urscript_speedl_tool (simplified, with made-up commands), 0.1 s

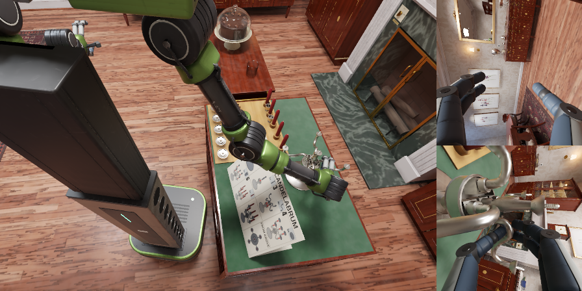R 486 848 454, 37 32 87, 6 -94 32, 9, tips 0 -14 145, 12 12 146, -12 13 147. L -559 584 925, -12 18 98, 2 98 -18, 80, tips 0 49 146, 12 -48 147, -12 -48 147. Base. Camera 1817, 2 85 53, 100 -2 0

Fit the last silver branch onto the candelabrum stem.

right: speedl(in_tool([0.000, 0.000, 0.000, 0.00, 0.00, 0.00]), a=5)
right: rq_move(218)
right: set_thumb([0.000, -0.039, 0.000])
right: set_index([0.000, 0.032, 0.000])
right: set_middle([0.000, 0.038, 0.000])
left: speedl(in_tool([0.000, 0.000, 0.000, 0.00, 0.00, 0.00]), a=5)
left: rq_move(93)
left: set_thumb([0.000, 0.000, 0.000])
left: set_index([0.000, 0.000, 0.000])
left: set_middle([0.000, 0.000, 0.000])
set_base([0.000, 0.000, 0.00])
